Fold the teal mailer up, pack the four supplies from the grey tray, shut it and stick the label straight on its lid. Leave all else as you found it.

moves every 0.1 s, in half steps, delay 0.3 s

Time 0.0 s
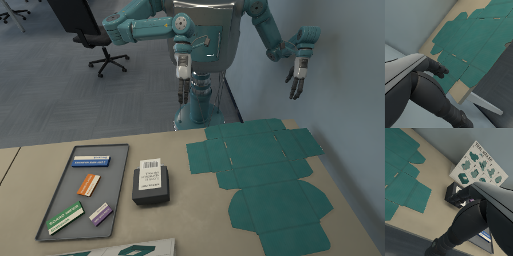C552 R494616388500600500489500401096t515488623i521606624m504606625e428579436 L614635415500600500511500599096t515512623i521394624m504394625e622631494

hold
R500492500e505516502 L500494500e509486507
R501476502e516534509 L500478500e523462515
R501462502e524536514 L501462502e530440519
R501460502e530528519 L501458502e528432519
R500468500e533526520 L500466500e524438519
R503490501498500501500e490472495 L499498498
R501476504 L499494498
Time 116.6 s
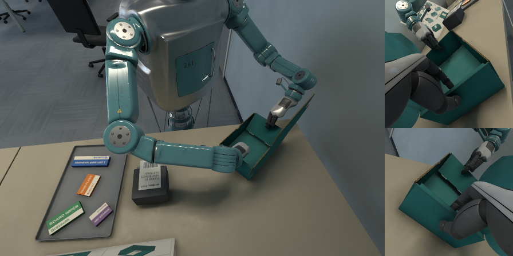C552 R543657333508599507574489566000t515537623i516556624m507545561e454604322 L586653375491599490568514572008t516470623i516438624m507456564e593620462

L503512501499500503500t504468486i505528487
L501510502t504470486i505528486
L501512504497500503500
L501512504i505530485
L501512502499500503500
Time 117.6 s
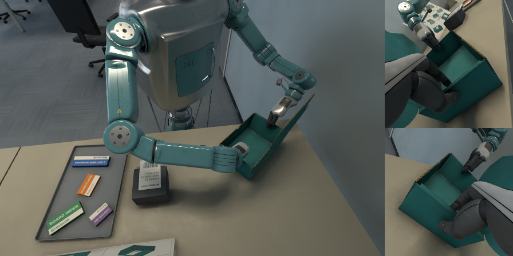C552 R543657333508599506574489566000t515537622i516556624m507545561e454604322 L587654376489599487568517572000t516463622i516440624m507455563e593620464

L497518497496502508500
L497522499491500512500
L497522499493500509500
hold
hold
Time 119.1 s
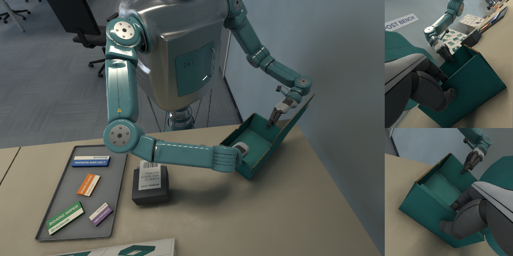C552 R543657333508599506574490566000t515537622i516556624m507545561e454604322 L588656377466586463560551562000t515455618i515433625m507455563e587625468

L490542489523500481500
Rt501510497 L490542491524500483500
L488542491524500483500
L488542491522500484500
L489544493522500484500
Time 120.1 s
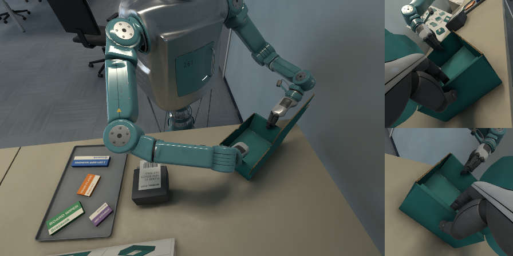C552 R543657333508599506574490566000t515537622i516556624m507545561e454604322 L587655376488598484568520571000t516459620i516436624m507455563e592621465

hold
L496540501496502508500
L496532501487502517500
L499530503481500524500
L499530503478500527500
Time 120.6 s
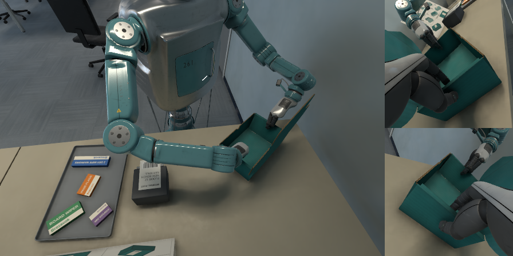C552 R543657333508599506574490566000t515537622i517556624m507545561e454604322 L587655376491599488568515571000t516461621i516438623m507455563e593620464

L499532503475500526500
L498536501475500526500
L496540499485500516500
L494540496
L492538495t504480491i507537482
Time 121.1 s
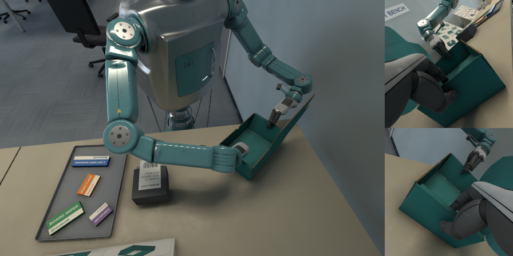C552 R543657333508599506574490566000t515536622i517556624m507545561e454604322 L587656376470590468562544565000t515458619i515436625m507455563e589624468

hold
Rt502510497 L491538493511502494500
L491538493520502486500
L491538493524500483500
L491538493522500484500
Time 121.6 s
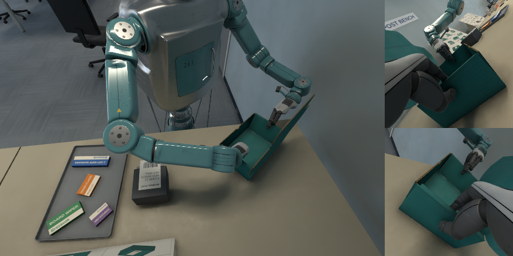C552 R543657333508599506574490566000t515536622i517556624m507545561e454604322 L588656377467587463560550563000t515455618i515433625m507455563e587626468

L492540495522500484500
L492540495522500484500
L492542495522500484500
L492542496520500486500
L495542498519500489500t503477489
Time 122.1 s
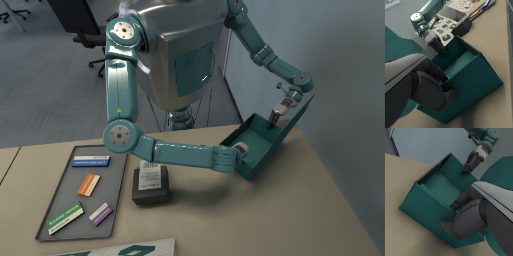C552 R543657333508599506574490566000t515536622i517556624m507545561e454604322 L587656376480595477566530569000t516458619i515434625m507455563e590623467

L495542498517500489500
hold
hold
hold
L496538501496502508500
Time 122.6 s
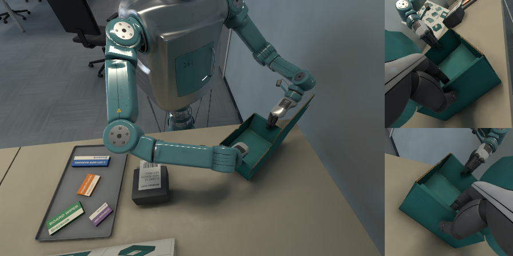C552 R543657333508599506574490566000t515537622i517556624m507545561e454604322 L587655376491599488568515572000t516461620i516437623m507455563e593620464

L496532501485502518500
L499528503481502524500t504473487i506532484
L499528503478500527500
L499532503476500528500
L498536501475500526500
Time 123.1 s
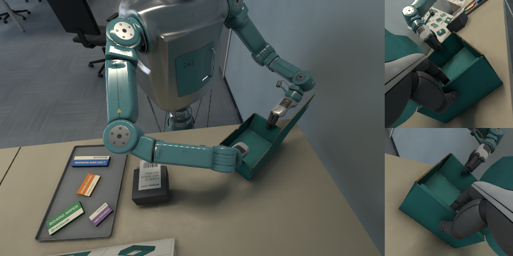C552 R543657333508599506574490566000t515536623i517556624m507545561e454604322 L587655376483597480567526570000t515461620i516438624m507455563e592621465

L496538499485500516500t504477489i506535483
L492538496
L492536495
L492536495504502501500
L492536495511502494500
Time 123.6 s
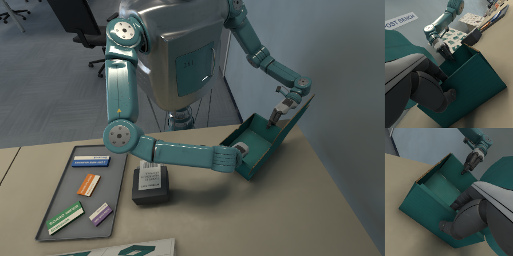C552 R543657333508599506574490566000t515536623i517556624m507545561e454604322 L588656377466586463560550563000t515456618i516434625m507455563e587625468

L489538493518500485500
L489538493523500481500
L492538495524502483500
L492538495522500484500
L492540495522500484500e510494492
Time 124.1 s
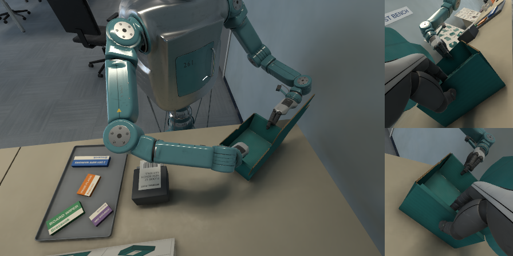C552 R543657333508599506574490566000t515536623i517556624m507545561e454604322 L588656377472591468563542566000t516456618i516433625m507455563e588625468

L492540496522500485500
L492542496520500486500
L493542498519500487500
L496540499516500490500
L496542499512500493500
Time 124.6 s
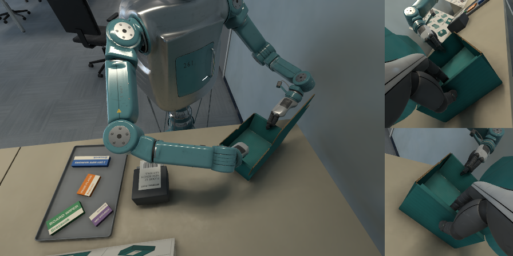C552 R543657333508599506574490566000t515536623i517556624m507545561e454604322 L587656376485597483567523571000t516459619i516435625m507455563e592621466

hold
hold
L496536501497502510500
L496530501486502520500
L497528503479502525500
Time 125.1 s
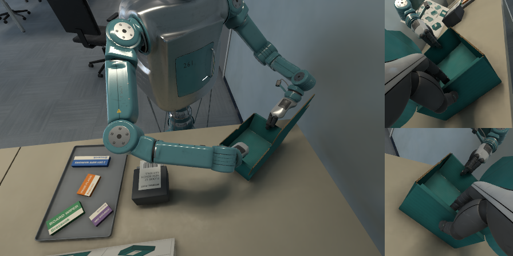C552 R543657333508599506574490566000t515537623i517556624m507545561e454604322 L587656376492599488568514572000t516461620i516437624m507455563e594619464

L499526503477502525500
L499530503475500526500
L499534503477500525500
L496536499485500516500
L493538498
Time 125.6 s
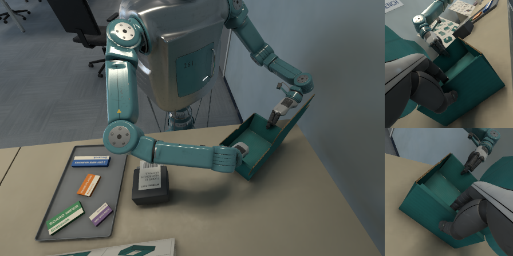C552 R543657333508599506574490566000t515536623i517556624m507545561e454604322 L587656376474592472564538567000t516460619i516436625m507455563e591622467

L492536496
L492534495504502501500
L492534495512502493500
L491536493519500487500
L489536493522500484500
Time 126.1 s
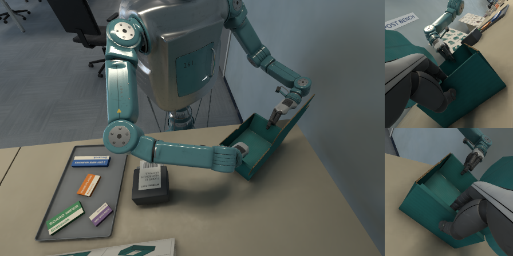C552 R543657333508599506574490566000t515536623i517556624m507545561e454604322 L588657377466586462560550562000t515456618i516433626m507455563e587625469

L490536495522500484500
L492538495522502484500
Rt502510497 L492538496522502484500
L492540496522500484500
L492540496520500486500
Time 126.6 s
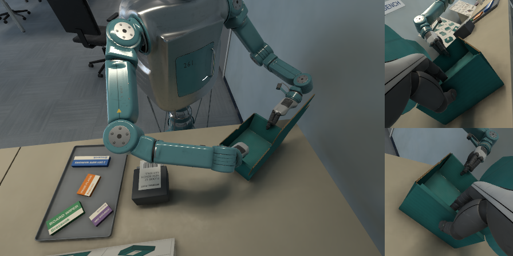C552 R543657333508599506574490566000t515536623i517556624m507545561e454604322 L587656376477594474565534568000t516457618i516434625m507455563e590623468

L493540498519500487500
L496540499517500489500
L496542501512500493500
L498542501
L499542503
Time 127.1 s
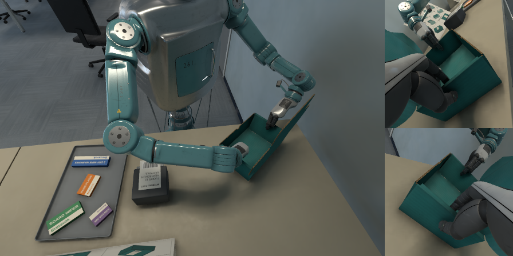C552 R543657333508599506574490566000t515536623i517556624m507545561e454604322 L587656376490599487568517571000t516461620i516436624m507455563e593620465

hold
L499540503504500501500
L497536503497502510500
L496528501487502517500
L497526503481502524500
L499526504477500525500
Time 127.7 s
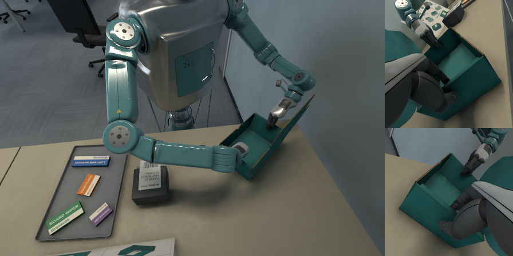C552 R543657333508599506574490566000t515536623i517556624m507545561e454604322 L587656376490599487568516572000t516461620i516437624m507455563e594619464

L499530503475500526500
L499534503475500526500
L496536501485500516500
L493536498
L492536496501502502500
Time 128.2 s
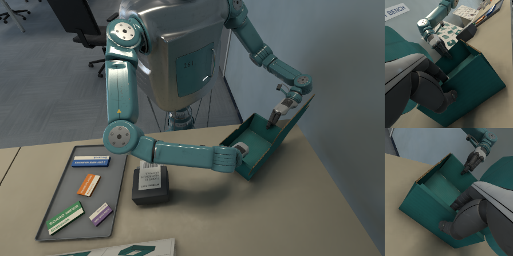C552 R543657333508599506574490566000t515536623i517556624m507545561e454604322 L587656376470590468562544565000t516459619i516435625m507455563e590623468

L492534496504502501500
L492534495512500493500
L492534495519500487500
L492534495522502484500
L492536495522502484500
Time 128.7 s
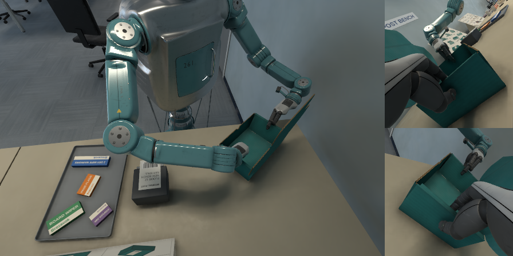C552 R543657333508599506574490566000t515536623i517556624m507545561e454604322 L588657377467587464560549563000t515456618i516433626m507455563e588625468

L492536495522500484500
L492538496522500484500
L492538496522500484500
L493540498520500484500
L495540498519500487500
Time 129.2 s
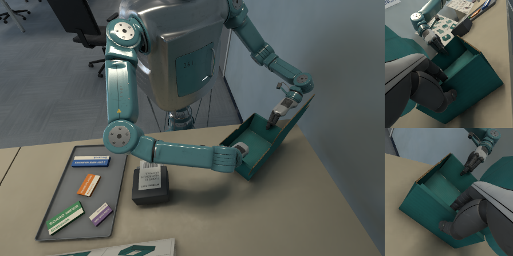C552 R543657333508599506574490566000t515536623i517556624m507545561e454604322 L587656376480595477566530569000t516458619i516434625m507455563e591622467

L496540499517500489500
hold
hold
hold
L497534503496502508500
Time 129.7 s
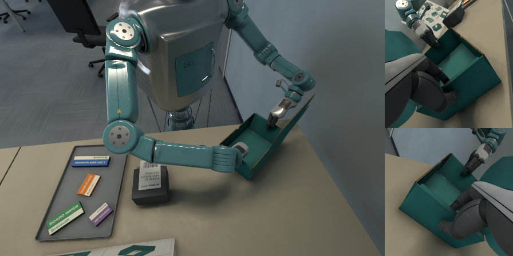C552 R543657333508599506574490566000t515536623i517556624m507545561e454604322 L587656376491599488568515572000t516461620i516437624m507455563e594619464

L497528503487502517500
L499526503481502524500
L499524503477500525500
L499528504475500526500
L499534503475500526500
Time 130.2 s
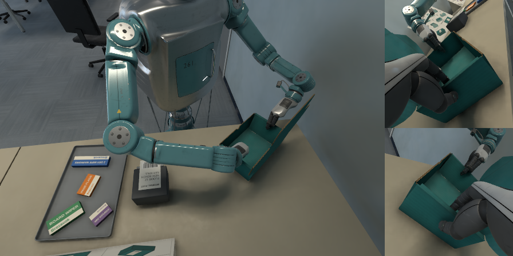C552 R543657333508599506574490566000t515536623i517556624m507545561e454604322 L587656376483597481567525570000t516461620i516437624m507455563e593620466

L496536501485500518500
L495536498
L492534496501502502500
L492534496502502499500
L492534496510500492500
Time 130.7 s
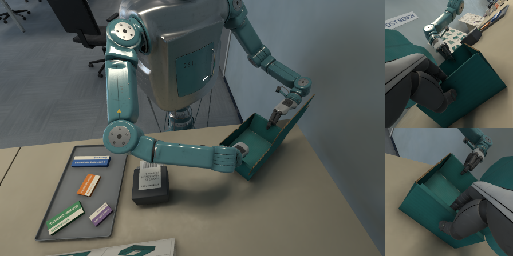C552 R543657333508599506574490566000t515536623i517556624m507545561e454604322 L588657376466586463559550563000t515457618i516434626m507455563e588625468

L492534495520500484500
L492534495522500484500e513488495
L492534495522500484500
L492536496522500484500
L492536496522502484500
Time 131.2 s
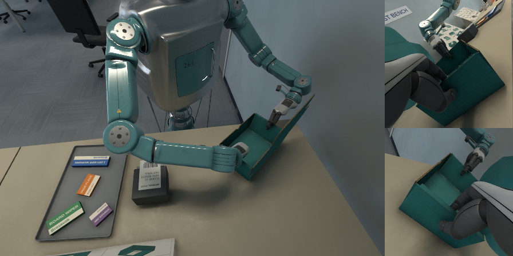C552 R543657333508599506574490566000t515536623i517556624m507545561e454604322 L588657376472591469563542566000t516456618i516433626m507455563e589624468

L492538496522502485500
L495538498520500486500
L496538499519500487500
L496538499515500488500
L498540501512500493500
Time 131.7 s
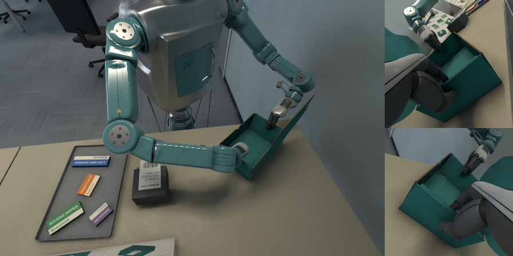C552 R543657333508599506574490566000t515536623i517556624m507545561e454604322 L587656376485597483567523570000t516460620i516435625m507455563e593620466

L499540503
hold
hold
L500528500503502501500
L500518500499502504500
